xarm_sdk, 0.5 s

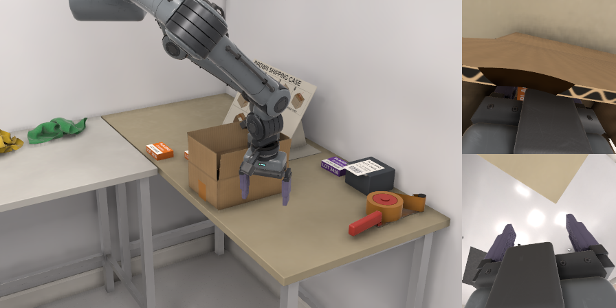R 395 -306 223, 4 13 -99, 95 -32 0, 94. L 420 159 79, 6 -8 -99, -85 -52 0, 65. Base. Camera 305 -1720 972, 0 91 -41, 100 0 1
right.set_servo_cartesian([395.4, -306.0, 223.3, -179.9, -8.0, 71.1])
right.set_gripper_position(850)
left.set_servo_cartesian([420.4, 158.5, 79.2, -179.7, -5.8, -58.7])
left.set_gripper_position(589)
base.move(0.0, 0.0, 0.0)

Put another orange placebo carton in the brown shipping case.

right.set_servo_cartesian([395.4, -306.1, 223.3, -179.8, -8.0, 71.1])
left.set_servo_cartesian([419.1, 157.4, 97.9, -179.7, -5.9, -58.7])
left.set_gripper_position(725)
base.move(-0.1, 0.0, 0.0)
